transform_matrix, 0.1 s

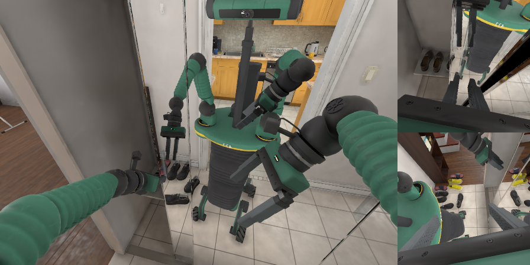R 375 -93 1193, -1 58 -81, 100 -1 -3, 110. L 592 164 1003, 68 -24 -70, -34 -94 0, 21. Base. Camera 121 1 1548, 83 1 -56, 1 -100 0
right matrix: 0.024 1.000 -0.015 0.375 0.813 -0.011 0.582 -0.093 0.581 -0.026 -0.813 1.193; gripper: 0.110
left matrix: 0.653 -0.342 0.676 0.592 -0.238 -0.940 -0.245 0.164 0.719 -0.001 -0.695 1.003; gripper: 0.021
base: 0.000 0.000 0.000

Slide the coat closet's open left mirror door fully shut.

right matrix: 0.023 1.000 -0.014 0.375 0.814 -0.011 0.581 -0.093 0.581 -0.025 -0.814 1.193
left matrix: 0.653 -0.342 0.676 0.600 -0.238 -0.940 -0.245 0.165 0.719 -0.001 -0.695 1.003
